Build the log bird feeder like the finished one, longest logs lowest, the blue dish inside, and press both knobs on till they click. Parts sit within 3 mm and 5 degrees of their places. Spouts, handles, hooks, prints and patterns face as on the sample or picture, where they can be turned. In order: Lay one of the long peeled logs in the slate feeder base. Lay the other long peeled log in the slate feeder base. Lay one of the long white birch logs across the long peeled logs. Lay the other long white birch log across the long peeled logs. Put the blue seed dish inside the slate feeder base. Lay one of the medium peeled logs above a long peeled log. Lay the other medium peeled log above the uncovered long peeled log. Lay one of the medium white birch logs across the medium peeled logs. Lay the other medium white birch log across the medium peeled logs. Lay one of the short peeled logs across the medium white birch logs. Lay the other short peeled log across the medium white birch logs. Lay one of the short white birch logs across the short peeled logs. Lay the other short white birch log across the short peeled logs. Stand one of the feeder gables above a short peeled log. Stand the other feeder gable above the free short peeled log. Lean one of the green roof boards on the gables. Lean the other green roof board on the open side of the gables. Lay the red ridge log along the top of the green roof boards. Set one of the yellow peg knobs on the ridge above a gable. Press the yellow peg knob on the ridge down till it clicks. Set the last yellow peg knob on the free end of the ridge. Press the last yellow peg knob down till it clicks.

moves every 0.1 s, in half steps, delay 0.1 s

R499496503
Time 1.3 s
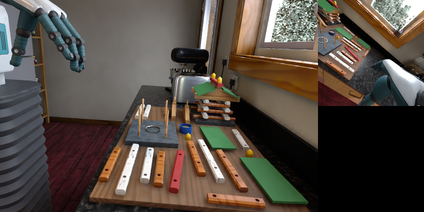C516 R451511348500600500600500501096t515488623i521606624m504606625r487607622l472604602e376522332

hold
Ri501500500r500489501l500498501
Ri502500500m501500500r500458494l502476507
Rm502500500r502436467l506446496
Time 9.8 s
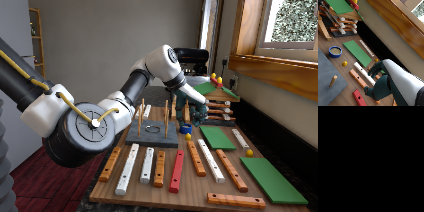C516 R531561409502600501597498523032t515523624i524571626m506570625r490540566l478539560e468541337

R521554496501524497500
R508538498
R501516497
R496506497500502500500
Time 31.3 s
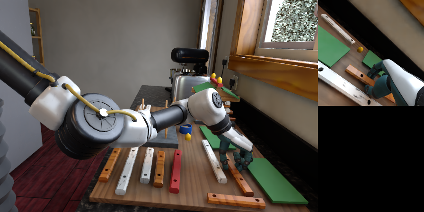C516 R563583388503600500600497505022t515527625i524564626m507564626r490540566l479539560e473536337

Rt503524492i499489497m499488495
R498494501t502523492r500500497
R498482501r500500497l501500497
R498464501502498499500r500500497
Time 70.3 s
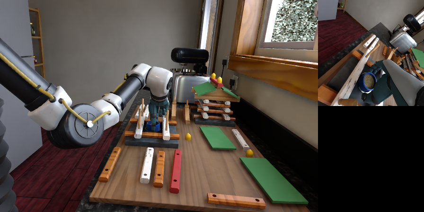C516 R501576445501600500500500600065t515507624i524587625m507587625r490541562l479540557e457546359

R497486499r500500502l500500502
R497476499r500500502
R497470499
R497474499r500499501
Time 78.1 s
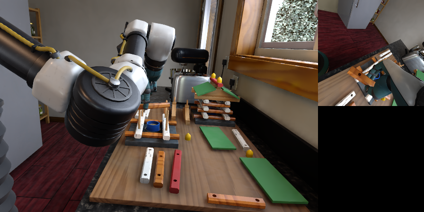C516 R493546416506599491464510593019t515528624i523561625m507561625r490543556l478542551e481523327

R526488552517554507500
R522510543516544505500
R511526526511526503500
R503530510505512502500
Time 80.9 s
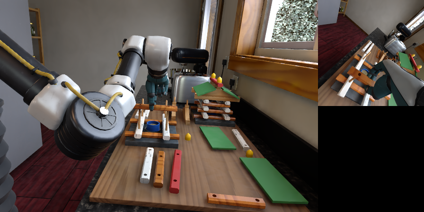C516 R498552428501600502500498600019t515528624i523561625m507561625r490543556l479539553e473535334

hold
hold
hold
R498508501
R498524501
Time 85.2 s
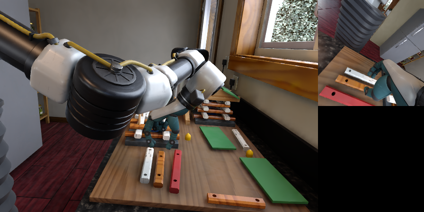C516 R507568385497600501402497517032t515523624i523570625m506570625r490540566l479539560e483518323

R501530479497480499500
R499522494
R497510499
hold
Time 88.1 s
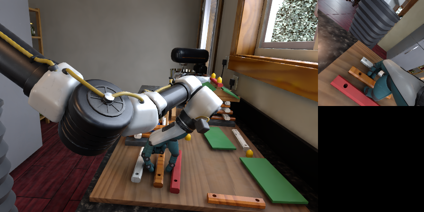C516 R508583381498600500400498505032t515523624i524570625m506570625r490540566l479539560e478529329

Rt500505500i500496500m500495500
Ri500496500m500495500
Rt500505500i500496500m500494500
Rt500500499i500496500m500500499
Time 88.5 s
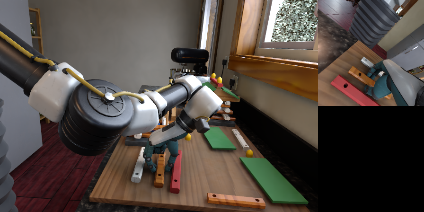C516 R508583381498600500400498505022t515527625i524564625m506564626r490540566l479539560e478529329

Rt500505499i500499500m500497499
Rt501514496i499496498m500494497r500500498l500500498
Rt502523493i498492497m500489496r500500497l500500497
R497496499t503525492i498490497m499489495
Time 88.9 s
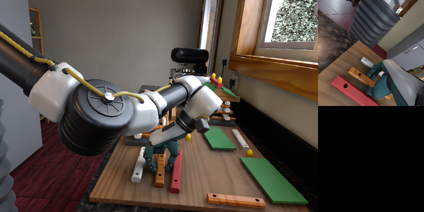C516 R508583381498600500400498505021t515527624i524563625m506563626r490540566l479539559e478529329

R496482500t502523493i499490497m499488495r500500497l501500497
R496466502r500500497
R497446504500502500500l501501498
R496430506500504500500r500500497l500500498
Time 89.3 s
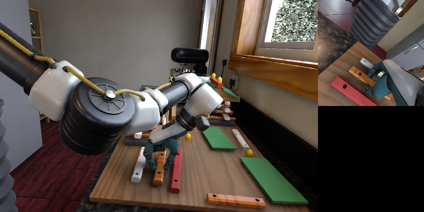C516 R508581381498600500400498505019t515529624i524563625m506562625r490540562l479539556e479527328

R497408515500508500500
R493394530500516500500r500501497l500500498
R491390552501528502500
R488396573501540502500
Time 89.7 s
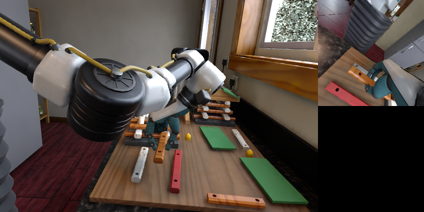C516 R507565384498600500401498511019t515529624i524563625m506562625r491540559l479539553e483519325

R486412595500552500500r499501498l500501499
R484428609500560500500
R483448616500562500500
R483462621502564499500r500501499l500501499
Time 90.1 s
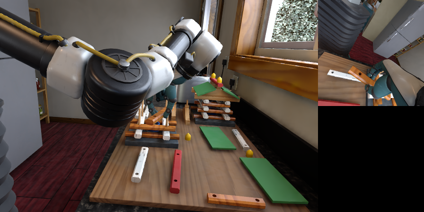C516 R505547402498600501409498542019t515529624i524563625m506562625r490542557l479540552e485517332

R483476621502566499500
R484486618502566499500
R482496619502566499500
R483502621502566499500
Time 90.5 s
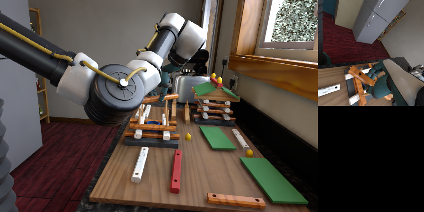C516 R503542425499600502436498577019t515529624i524563625m506562625r490542556l478541551e480525348

R483510616499564498500
R484514614499562498500
R484520600501554497500
R486524583501546497500
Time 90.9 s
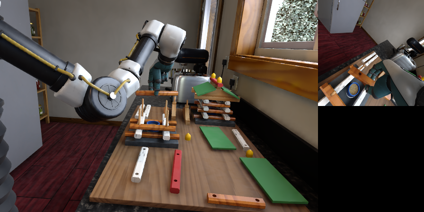C516 R500543449499600502475498597019t515529624i524563625m506562625r490542556l478541551e467533370

R491526552501532497500
R494526528499518498500
R497518508499508498500
hold
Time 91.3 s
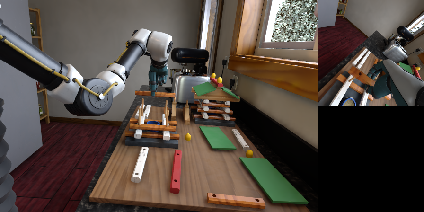C516 R498548462500600503498497600019t515529624i524563625m506562625r490542556l478541551e457535380

R499500498501500497500
hold
hold
Ri498489496r500501500l501499502
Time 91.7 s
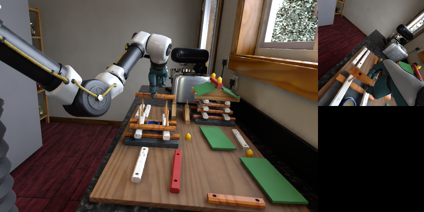C516 R499549462501600503499497600019t515529624i524563625m506562625r490542556l478541551e456535380

hold
R496496497l501499502
Rl501498501
Rl501498501
Ri499490497
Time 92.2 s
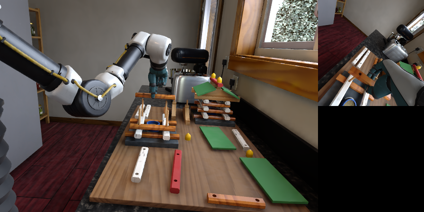C516 R498549462501600503499497600019t515529624i523563625m506562625r490543556l479539553e456536380

hold
hold
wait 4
R496494497
hold
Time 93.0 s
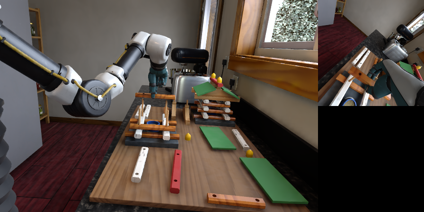C516 R498549462501600503499497600019t515529624i524563625m506562625r490543556l479538553e456536380

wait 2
R496498502500498500500
R496500506500496500500
R496500505
R496502502500498500500
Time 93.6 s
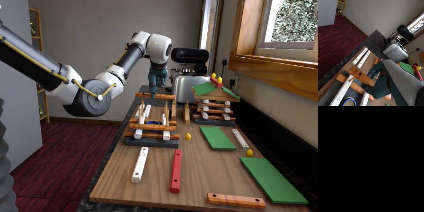C516 R498549462501600502498498600019t515529624i524563625m506562625r490543556l479538553e456535381

R496504500
R497506499
R496510497
R496510497
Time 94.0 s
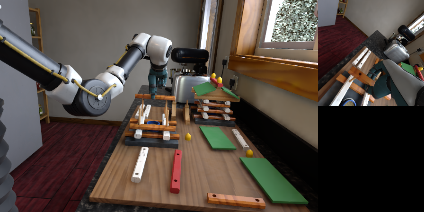C516 R498551463500600502497498600019t515529624i524563625m506562625r490543556l479538553e456535381

hold
R497498499
hold
R497496499
hold
R497504499
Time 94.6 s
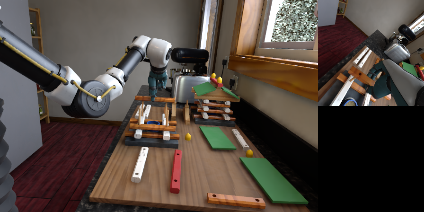C516 R498553463500600502497498600019t515529624i524563625m506562625r490543556l479538553e456536380

R497516499
R497534499
R497548499
R496556497
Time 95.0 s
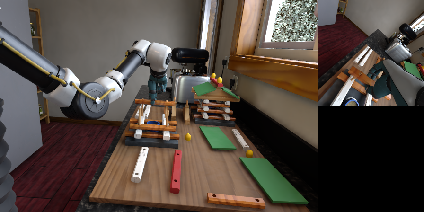C516 R498558463500600502497498600019t515529624i524563625m506562625r490543556l479538553e455537380

R496558497
R497548499
R497534499
R497516499
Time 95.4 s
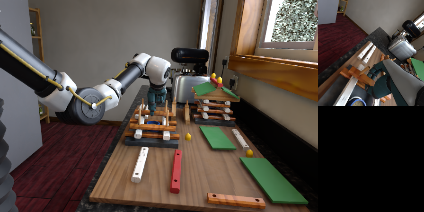C516 R498569463500600502497498600019t515529624i524563625m506562625r490543556l479538553e453540377

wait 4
Rt501517495i499492497m500491496
Rt500506499i500497499m500497499
Rt500499500i500501500m500501500
Rt500497500i500503500m500503500
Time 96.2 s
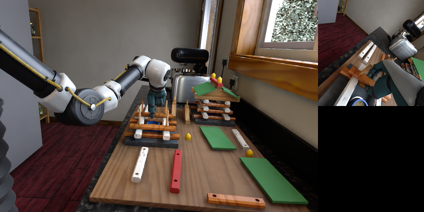C516 R498571463500600502497498600020t515528625i524563625m506563626r490543556l479538553e453541377

Rt500495500i500505500m500505500
Rt500495500i500507500m500508500r500498503l500500502
Rt500497500i500504501m500505500r500499503l500501504
Rt500499500r500498507
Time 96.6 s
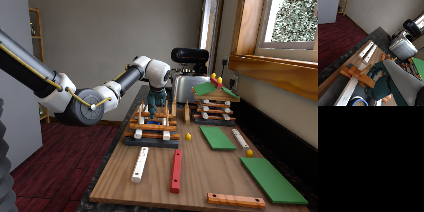C516 R498571463500600502497498600031t515523625i524569625m506570626r490542558l479538554e453541377

R497494499l500500502
R497482499r500500504l500500502
R497466499r500500502l500500502
R497446499r500500502
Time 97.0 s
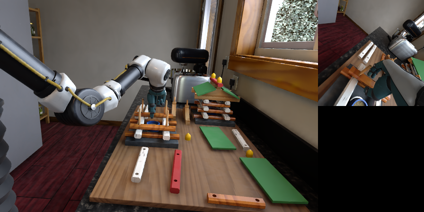C516 R498569463500600502497498600033t515523625i524570626m506571626r490541564l479539558e453541377

R497436499
R497426499
R497424499
R496418500r500499501
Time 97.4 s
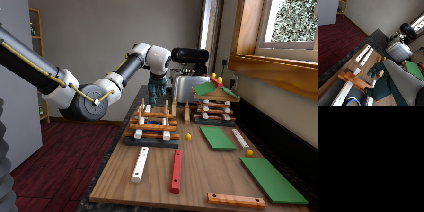C516 R498557463501600503497498600033t515523625i524570626m506571626r490541565l479539559e455538379

R496420500
R497434499
R497452499
R496476497
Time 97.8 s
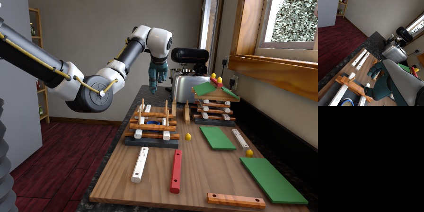C516 R498544463500600503497497600033t515523625i524570626m506571626r490540566l479539559e457533382

R497488499
hold
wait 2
B501501499
B503505496
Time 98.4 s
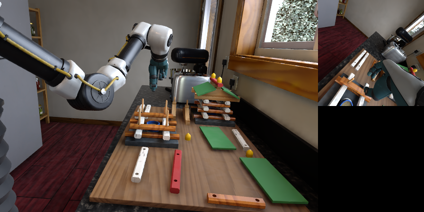C516 R498542463500600502497498600033t515523625i524570626m506571626r490540566l479539559e458532383

B506510492
B509516488
B513522484
B516528479
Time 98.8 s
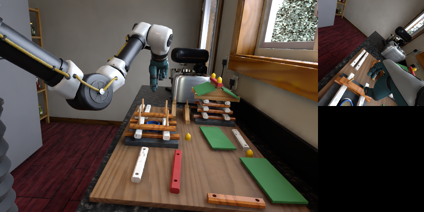C516 R498542463500600503499497600033t515523625i524570626m506571626r490540566l479539559e456532385

B519533475
B522537472
B526541468
B528545464
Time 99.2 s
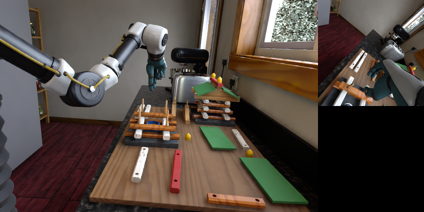C516 R496542466501600502506497600033t515523625i524570626m506571626r490540566l479539559e449532391

B531550461
B533553459
B535556457
B536559454
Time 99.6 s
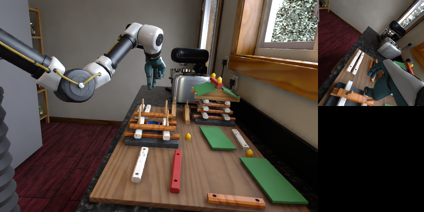C516 R495542471501600502517497599033t515523625i524570626m506571626r490540566l479539559e439532402

B539562452
B540563450
B541565449
B541565449
